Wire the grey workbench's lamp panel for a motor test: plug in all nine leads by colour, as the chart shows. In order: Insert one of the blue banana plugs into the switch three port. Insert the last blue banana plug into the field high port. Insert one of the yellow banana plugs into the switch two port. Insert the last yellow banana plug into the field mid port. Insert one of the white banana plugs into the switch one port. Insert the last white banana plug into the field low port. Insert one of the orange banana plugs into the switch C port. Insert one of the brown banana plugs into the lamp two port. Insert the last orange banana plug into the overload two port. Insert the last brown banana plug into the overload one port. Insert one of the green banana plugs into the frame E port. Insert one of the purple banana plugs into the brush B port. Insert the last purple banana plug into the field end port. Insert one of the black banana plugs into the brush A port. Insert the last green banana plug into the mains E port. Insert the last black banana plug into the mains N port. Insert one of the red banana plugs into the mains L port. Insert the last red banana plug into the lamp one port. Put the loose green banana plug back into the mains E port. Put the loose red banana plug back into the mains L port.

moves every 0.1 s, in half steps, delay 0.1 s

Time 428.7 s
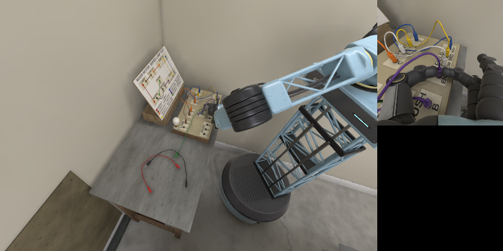C552 R561716464502545589600499498007t500482658i530598675m500512659r470598675e551591336

R502480505496500496500t500498500i500521487m500505501r500521487
R501478512494500495500t500498500i500518487m500505501r500518487
R499486511494500495500t500498500i500512490r500512490
R500494509i500507494m500502500r500507494
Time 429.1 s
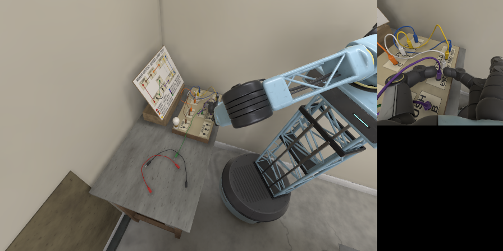C552 R561713466504548588600495499013t500481658i530621660m500517660r470621660e549586338

hold
hold
hold
hold
Rt500502500m500498500
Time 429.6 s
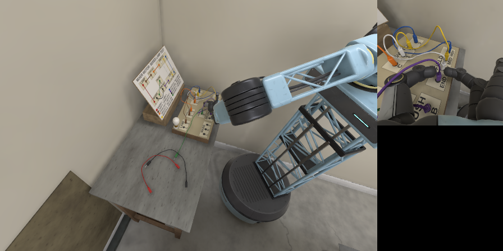C552 R561713466504548587600494499015t500480657i530625657m500518660r470625657e549586338

R498498499t500505500m500495500
hold
R500502500t500504500m500495500
R503506499t500503500m500495500
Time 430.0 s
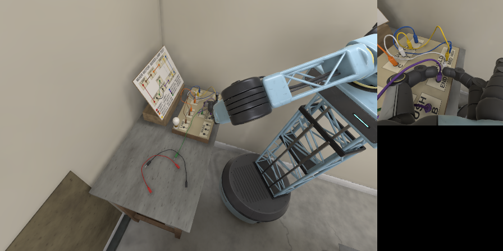C552 R561713466504548587600494499006t500484657i530625657m500513660r470625657e549586338

R501510498t500503500m500495500
R500510500t500503500m500495500
R500512500t500504498i500497503m500492496r500497503
R500514500t500509495i500493506m500484490r500493506
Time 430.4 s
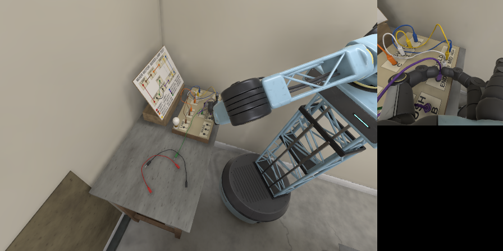C552 R561714466504548588600495499002t500486658i530625657m500511661r470625657e549587339

R500518500t500514492i500493506m500477485r500493506
Ri500492506r500492506
Ri500492506r500492506
Ri500492506m500478485r500492506
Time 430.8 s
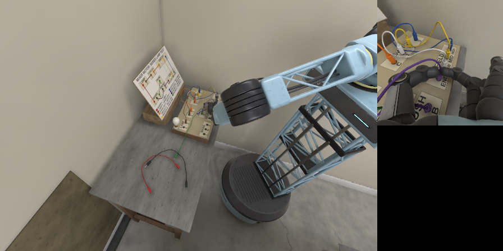C552 R561715466504548587600495498000t500487657i530615665m500510660r470615664e549588339

Ri500492505r500492505
Ri500492505r500492505
Ri500492505r500492505
Ri500492505r500492505
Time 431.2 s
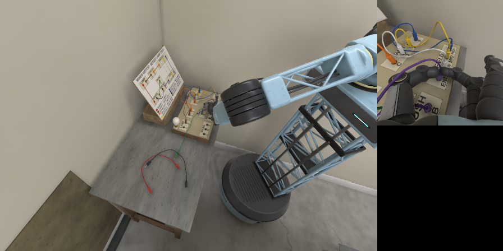C552 R561715466504548587600495498000t500487657i530606671m500510660r470606671e549588339

Ri500492504r500492504
hold
R502510501
R502514501i500496501r500496501
hold
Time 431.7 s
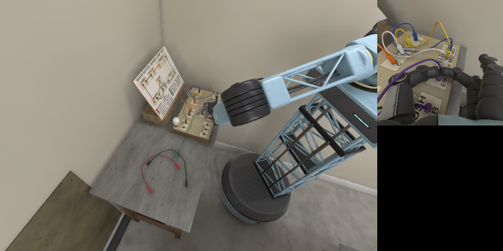C552 R561715466504548588600495498000t500487657i530598675m500510660r470598675e549588339

hold
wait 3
Rt500511494i500503499m500480487r500503499
R500512500t500502497i500512494m500492493r500512494
R500510500t500493500i500522488m500506498r500522488
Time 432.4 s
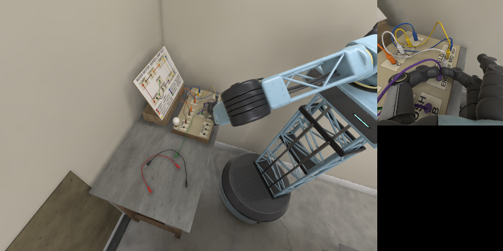C552 R561715466504548587600495498000t500487656i530598675m500510660r470598674e549588339

R500506500t500489502i500521487m500511500r500521487
R500500496t500488503i500516489m500513501r500516489
R502490492t500490502i500511491m500511501r500511491
R501482480t500496501m500504501
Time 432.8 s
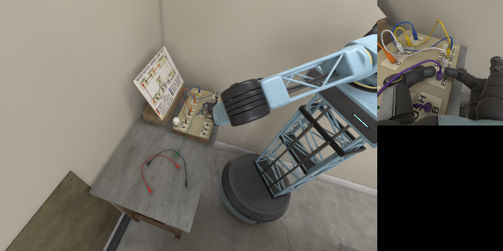C552 R561715465504548587600495499023t500476658i530620661m500522660r470620661e549588339

R497478470t500499500m500500501
R495470457t500501500i500502498m500498500
R498464447r500501499
R492462436496502503500t500501500
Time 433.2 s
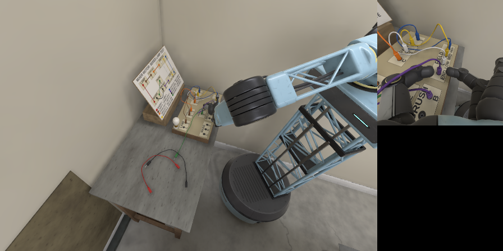C552 R561709457504549587600495499024t500475658i530624657m500522660r470624657e550580333

R488462427490502502500
R478472415482502500500
R469488406475502501500
R461502400466502501500
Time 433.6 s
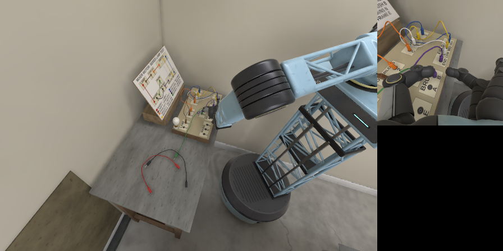C552 R557704440504558581600495499023t500476658i530625657m500522660r470625657e550562329

R455510394462502501500
R454514392457502501500
R454516392457502501500
R453516393457502501500
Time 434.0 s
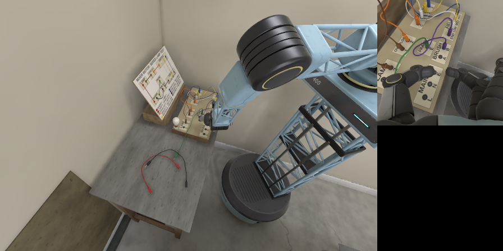C552 R549707417505578563600495499023t500476658i530625657m500522660r470625657e549543337

R451516392457502501500
R451516392454502502500
R451516392454504502500
R451516392454504502500
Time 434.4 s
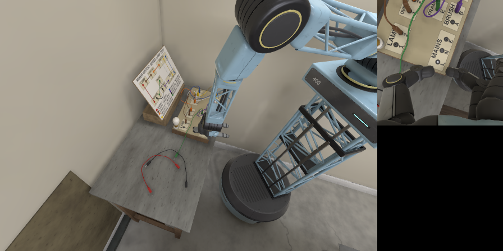C552 R540710394505592538600495499023t500476658i530625657m500522660r470625657e546531355

R451516392454502502500
R451516392454502502500
R451516392454502502500
R451516392454502502500
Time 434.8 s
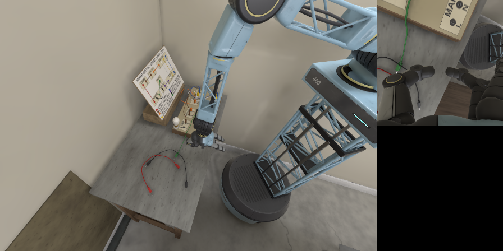C552 R531713370506599510600494499023t500476658i530625657m500522660r470625657e544531381

R454516392454504502500
R452516391454504502500
R452516391454502502500
R454518396456502502500
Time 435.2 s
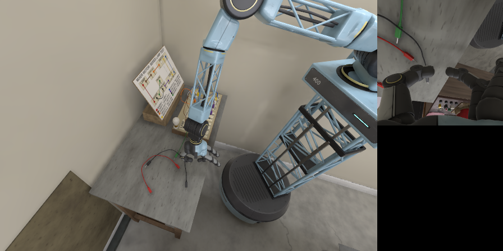C552 R522716347506598481600493500023t500476658i530625657m500522660r470625657e544545407

R456520401458504503500
R463520418465504503500
R473520439472504502500
R484518465481502502500
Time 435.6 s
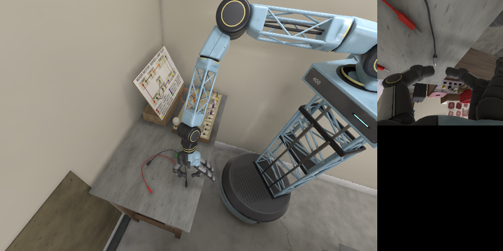C552 R515719329506591460600493499023t500476658i530625657m500522660r470625657e548566422

R492518485
R496510494495502502500
R498504499
hold
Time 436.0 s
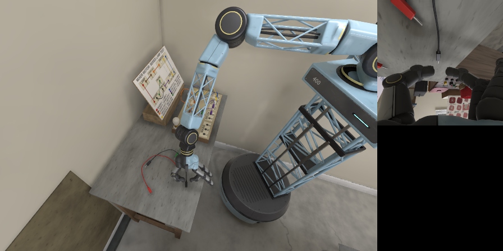C552 R514721327505589455600494499023t500476658i530625657m500522660r470625657e549572424

hold
hold
hold
R502512501
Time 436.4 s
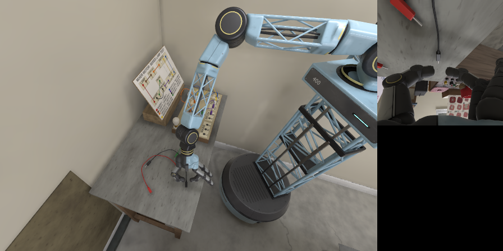C552 R514721327505589455600494499023t500476658i530625657m500522660r470625657e549572425

R501524503
R501538503500502500500
R500544504500504500500
R501544503
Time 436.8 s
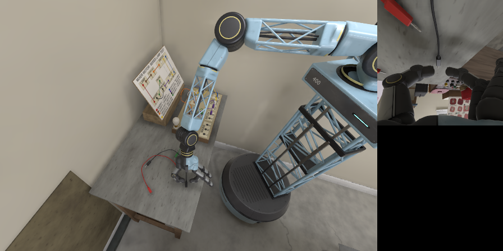C552 R514728328505589455600494497023t500476658i530625657m500522660r470625657e550578424

R499534502
R500522500
R500512500
hold
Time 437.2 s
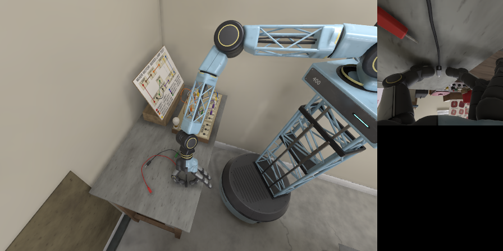C552 R514733328504589455600494497023t500476657i530625657m500522660r470625657e550583424

Rt500500501
R502506501
Rt500499502
hold
Rt500499503
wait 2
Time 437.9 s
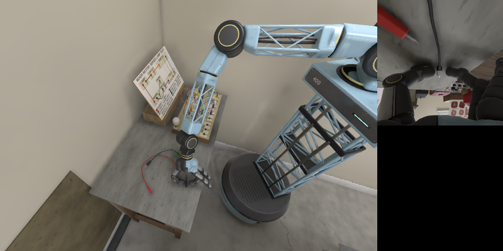C552 R514733328503589455600495497022t500477657i530625657m500522660r470625657e550582423

Rt500501501m500497500
R504508500t500503501m500495500
Rm500495500
Rt500503501m500495500
Rt500503501m500495500
